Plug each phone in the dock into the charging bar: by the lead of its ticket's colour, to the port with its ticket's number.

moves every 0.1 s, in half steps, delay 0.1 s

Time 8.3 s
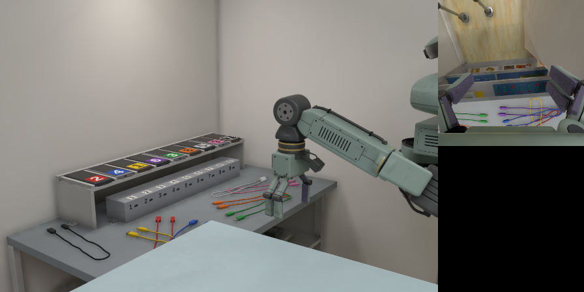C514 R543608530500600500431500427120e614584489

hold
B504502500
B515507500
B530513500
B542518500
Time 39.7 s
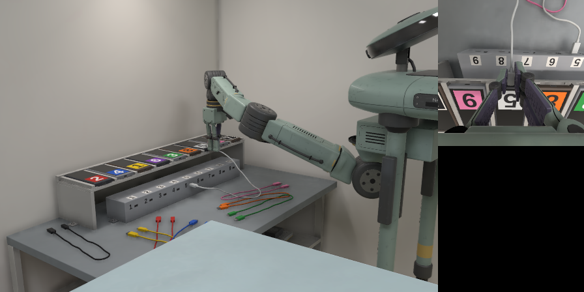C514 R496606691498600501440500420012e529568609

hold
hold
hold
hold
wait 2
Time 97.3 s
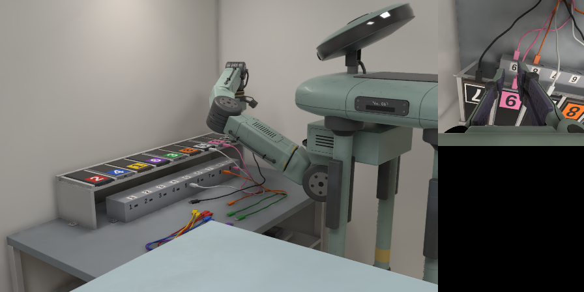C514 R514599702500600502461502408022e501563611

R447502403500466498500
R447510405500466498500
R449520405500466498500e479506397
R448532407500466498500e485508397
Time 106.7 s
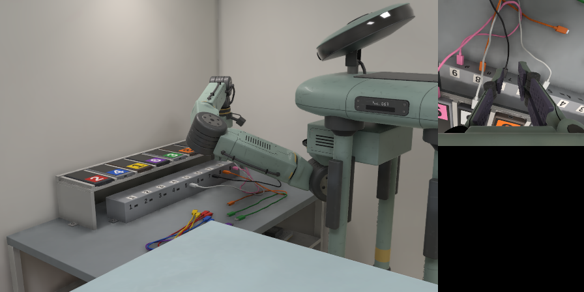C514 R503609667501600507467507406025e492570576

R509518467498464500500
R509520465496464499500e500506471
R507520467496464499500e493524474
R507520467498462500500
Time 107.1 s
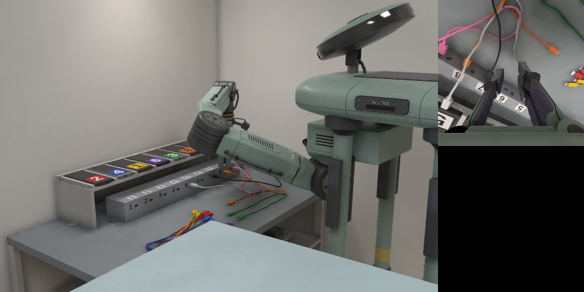C514 R505613659499600505498505400025e492570567

R507518467498462500500
R507518467498464500500
R509520467497462497500
R509520467497462497500
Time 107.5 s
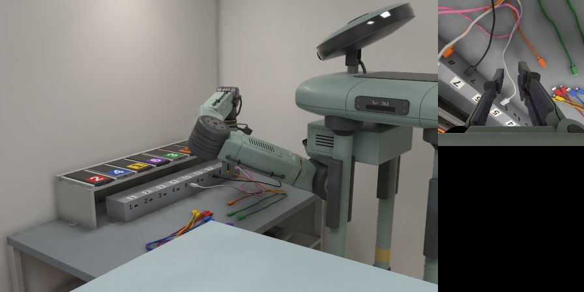C514 R507618651498600504527504404025e494569560

R508518465498462500500e500518471
R508518465498464500500e498526473
R507520467498464498500
R509520467498462498500
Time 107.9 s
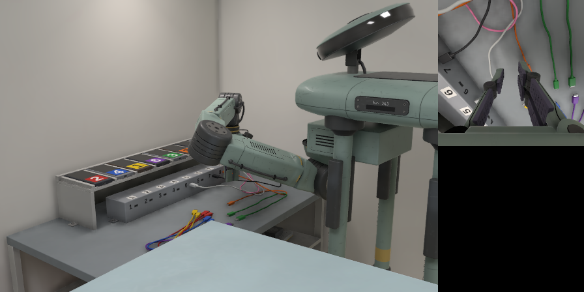C514 R509622644498600502553502415025e495572553

R509520469498462498500
R506524471498464498500
R505528475498470498500
R506530481498478498500
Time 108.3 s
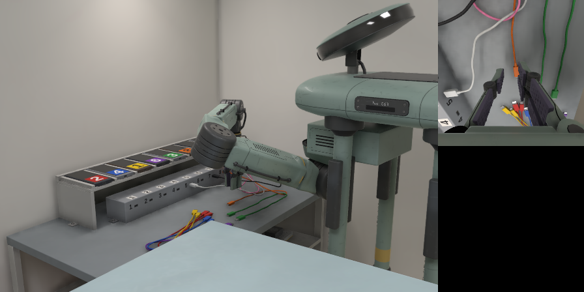C514 R510626638499600501572501431025e497572548

R504520491498488500500
hold
R500500500500500500500
hold
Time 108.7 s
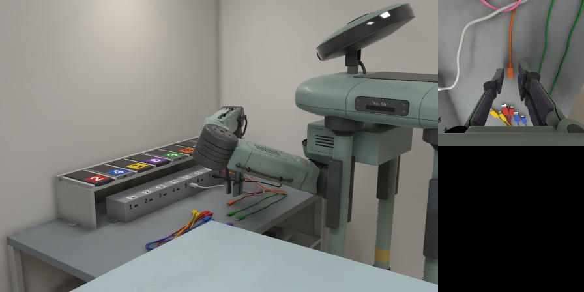C514 R511630635500600500579500439025e498572546

hold
hold
R498500500
R498500502
hold
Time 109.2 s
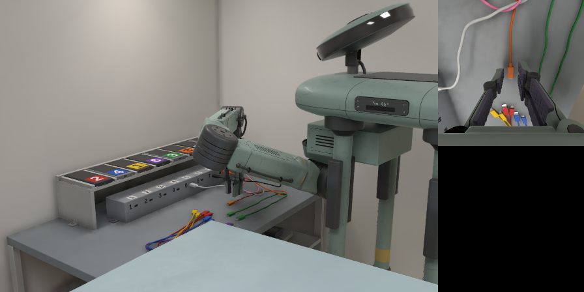C514 R511630635500600500579500439025e498572546

R500500500
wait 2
R500520500
R500538500500498500500
R500536500
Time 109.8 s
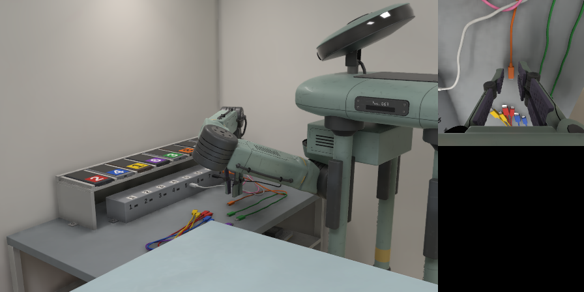C514 R511632635500600500579500439025e497573546

R500526500
R500514498
hold
hold
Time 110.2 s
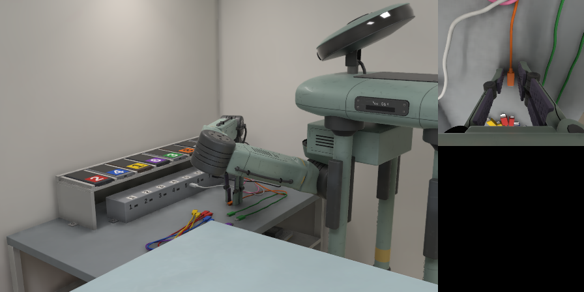C514 R511638635500600500580500440025e496576546

R500498500500500500475
hold
hold
hold
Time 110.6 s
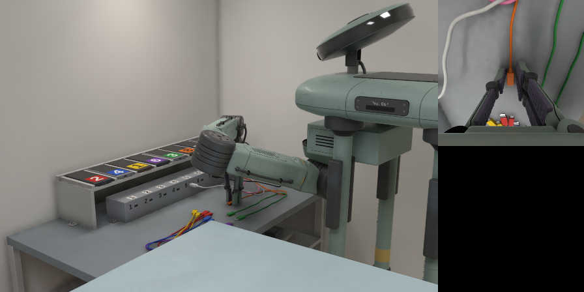C514 R511638635500600500580500440013e496576546

hold
hold
hold
hold
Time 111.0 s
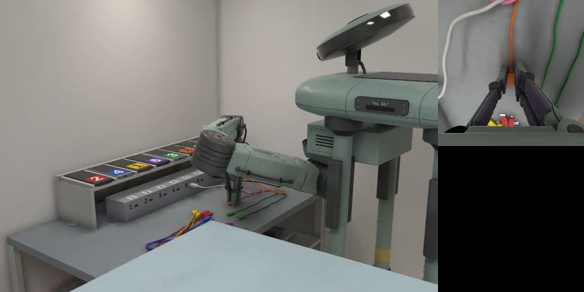C514 R511638635500600500580500440012e496576546

R500472502500504500500e506482501
R499446504500508500500
R497446505500518500500
R492456510500532500500
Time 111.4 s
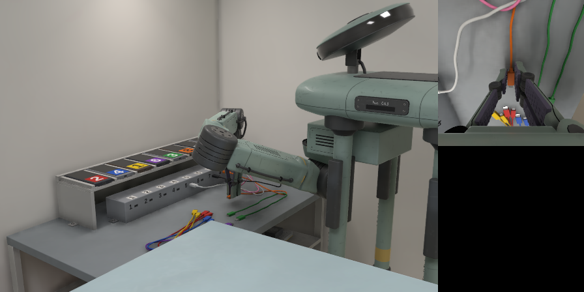C514 R510629636500600500575500434012e497572546

R490462518500538500500
R489466522500538500500
R484468525500538500500
R482472529500538500500
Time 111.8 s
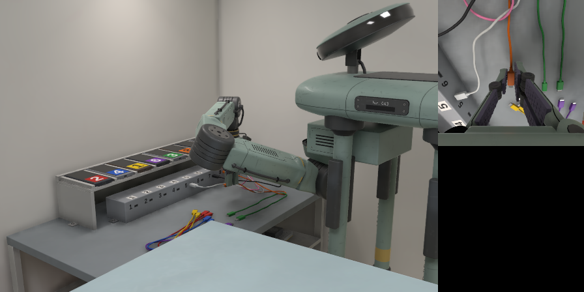C514 R508621640500600500553500415012e495573552

R481478533500538502500
R481480533500538502500
R481480533500538500500e491500535
R479480532500538500500
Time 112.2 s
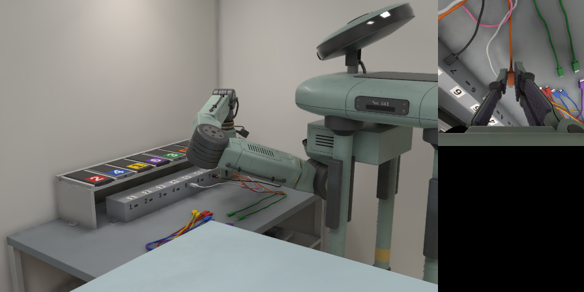C514 R504617647500600500530500405012e493574558

R479480532500538502500
R480480535502538502500
R481480533502538500500
R481480533500538500500
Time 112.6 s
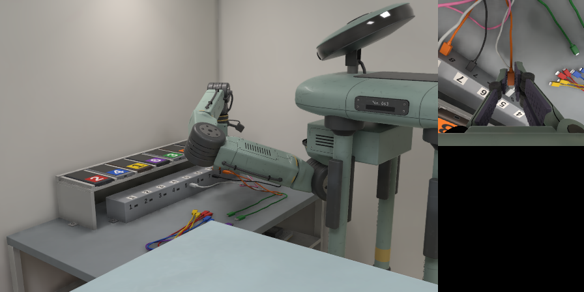C514 R499612655500600500497500400012e490576568

R480480535500538500500
R480480535500538502500
R479482532502538502500e504484531
R479484532502536500500e510470522
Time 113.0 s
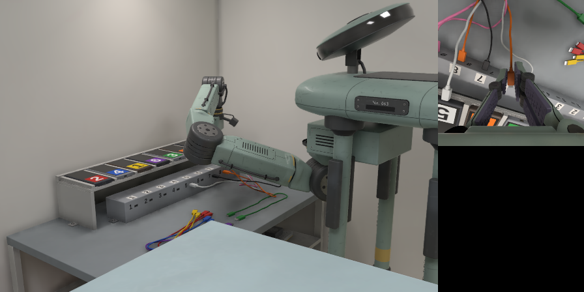C514 R494608662499600500469500405012e490575577

R478484534502536500500e508476530
R476488534500536502500e501496533
R471498531500532502500e499504533
R472504527502524500500
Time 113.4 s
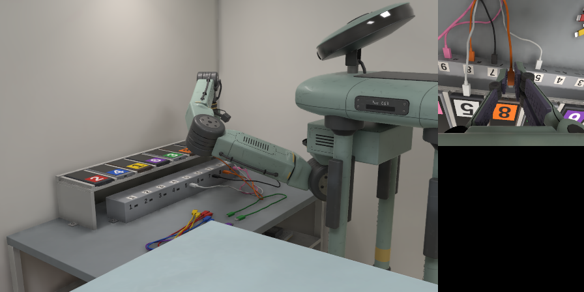C514 R490605669499600500447500415012e490572582

R482504517502514500500
hold
hold
hold
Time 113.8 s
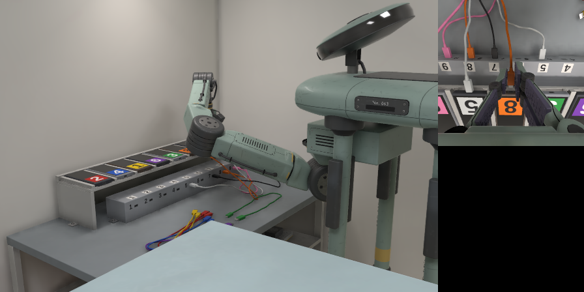C514 R487606671499600501440500420012e490574585

R493500505
R488500510
R488500510
R490500508
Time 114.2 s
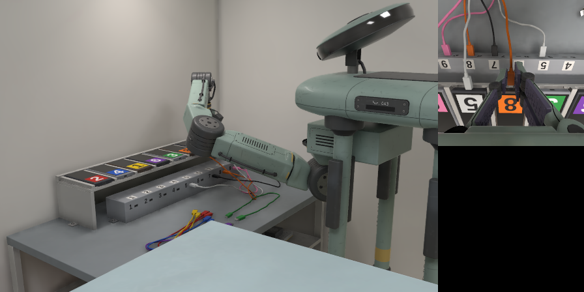C514 R485606673499600501440500420012e490574587

R490500508
R488500508
R488500510
R488500510
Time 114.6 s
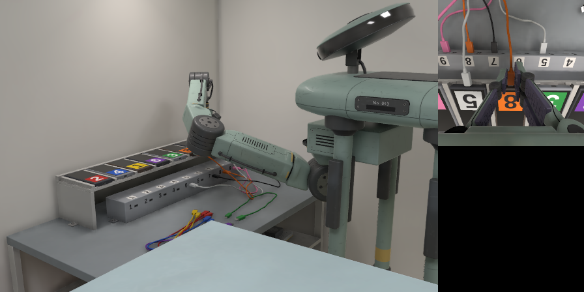C514 R483606674500600500440500420012e490574589

R490500508
hold
R498500502
R505500497
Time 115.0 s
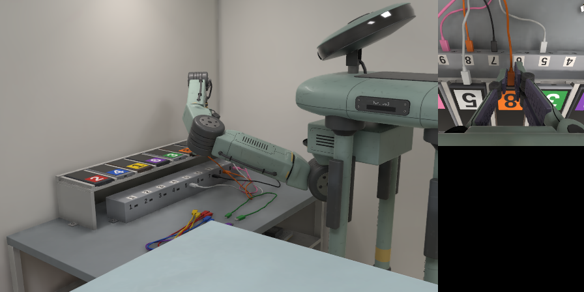C514 R483606675500600500440500420012e490574590

R505500495
hold
hold
R502500498498500500510
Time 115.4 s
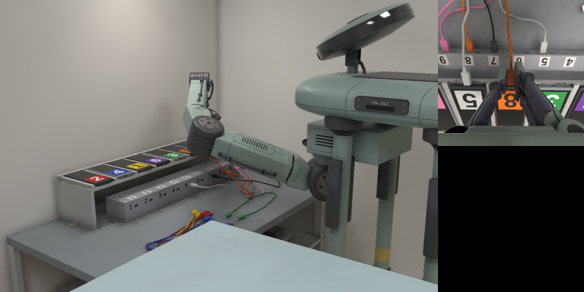C514 R483606674499600501440500420012e490574588

hold
hold
hold
hold
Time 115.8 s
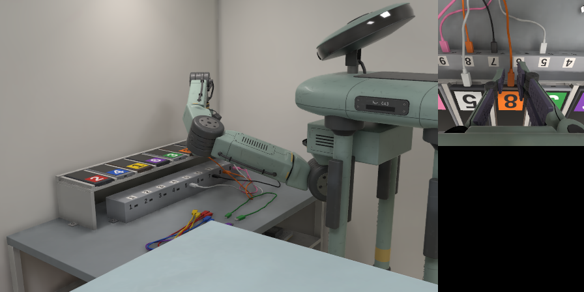C514 R484606674499600500440500420022e490574588

hold
Re506482493
Re515458487
Re523444487
Re527442487
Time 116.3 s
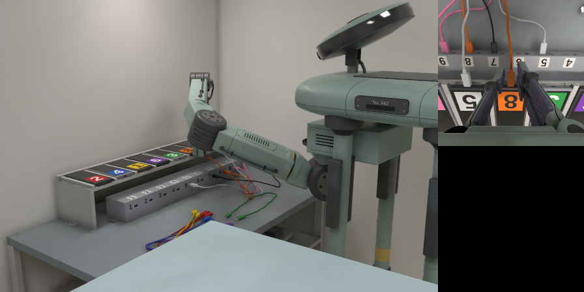C514 R484606674499600500440500420022e492570587

Re529442490
Re530444492
Re526458495
hold
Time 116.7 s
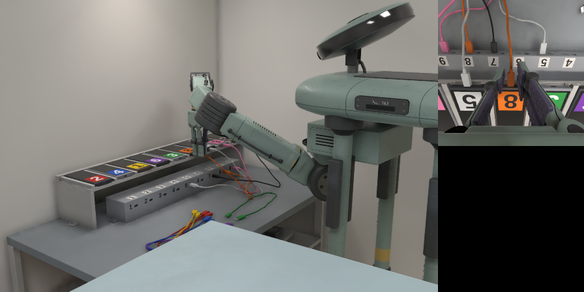C514 R484606674499600500440499420022e498557585

hold
R507476485500508500500e495508485
R515458466500516500500e486522470
R510474443500526500500e476542452
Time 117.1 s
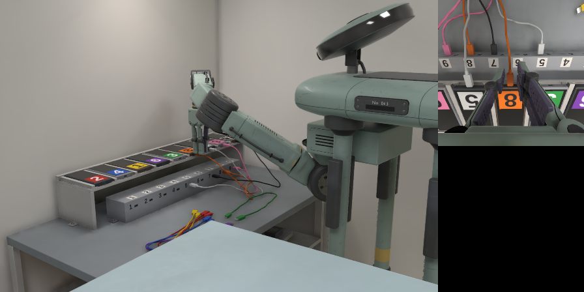C514 R485601671499600501435500424022e498557582

R498500424500534500500e469558436
R491524418500538498500e475558427
R490536422498538498500
R492542425498538500500e499528426
